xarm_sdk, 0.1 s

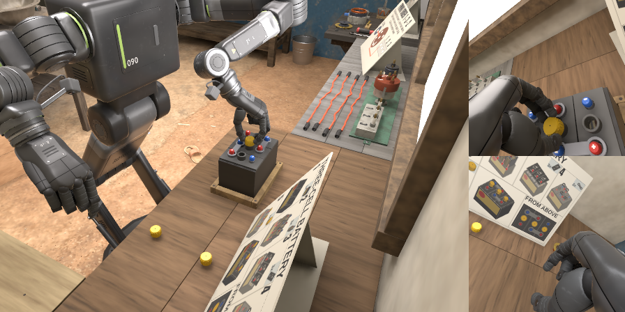R 324 -393 237, 0 0 -100, 100 0 0, 20, tips 15 22 124, 15 72 126, 6 44 74, -10 41 66, -21 39 59. L 378 65 153, 0 0 -100, -88 -48 0, 21, tips 15 -26 125, 24 -63 125, 6 -63 126, -10 -40 66, -22 -39 59. Base. Camera 780 -587 671, -46 65 -61, 81 58 2
right.set_servo_cartesian([323.9, -393.2, 237.3, 179.9, -0.1, 89.8])
right.set_gripper_position(180)
right.move_thumb(14.9, 22.3, 124.1)
right.move_index(15.2, 71.6, 125.6)
right.move_middle(6.1, 43.6, 74.0)
right.move_ring(-9.8, 40.5, 66.0)
right.move_little(-21.5, 39.1, 59.3)
left.set_servo_cartesian([377.5, 65.3, 153.2, -179.8, -0.1, -61.1])
left.set_gripper_position(188)
left.move_thumb(15.1, -26.5, 124.8)
left.move_index(23.9, -62.5, 125.5)
left.move_middle(6.0, -62.9, 125.8)
left.move_ring(-9.9, -40.1, 65.9)
left.move_little(-21.6, -38.8, 59.5)
base.move(0.0, 0.0, 0.0)

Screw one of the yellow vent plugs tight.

right.set_servo_cartesian([324.0, -393.8, 237.1, 179.9, -0.2, 89.8])
right.set_gripper_position(178)
right.move_thumb(15.0, 22.3, 124.1)
right.move_index(15.2, 70.8, 125.5)
right.move_middle(6.3, 43.5, 74.1)
right.move_ring(-9.9, 40.5, 66.1)
right.move_little(-21.3, 39.0, 58.8)
left.set_servo_cartesian([377.4, 65.0, 152.9, -179.9, 0.1, -61.2])
left.set_gripper_position(30)
left.move_thumb(17.7, -53.0, 115.7)
left.move_index(21.9, -51.6, 121.4)
left.move_middle(6.0, -51.3, 120.3)
left.move_ring(-9.9, -40.1, 62.9)
left.move_little(-20.6, -38.8, 56.5)
base.move(0.2, 0.0, 0.0)
